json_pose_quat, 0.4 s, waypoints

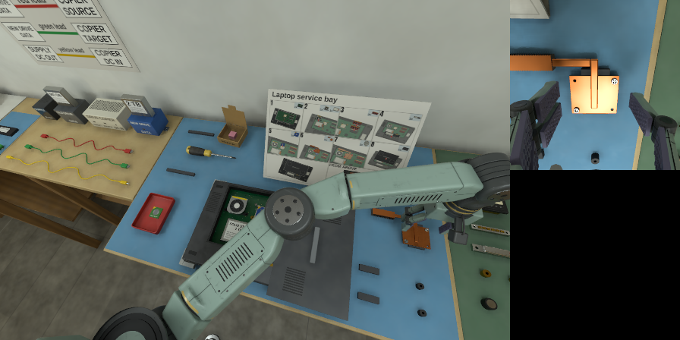R 650 -529 922, 0 -1 -100, 0 -100 1, 78. Base. Camera 342 -226 1562, 50 25 -83, 28 -95 -12
{"arm": {"position": [0.650, -0.529, 0.922], "rotation": [0.003, 1.000, 0.002, 0.000], "gripper": 0.078}, "base": [0.000, 0.000, 0.000]}

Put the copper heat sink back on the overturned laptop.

{"arm": {"position": [0.651, -0.529, 0.882], "rotation": [0.003, 1.000, 0.003, 0.000]}}
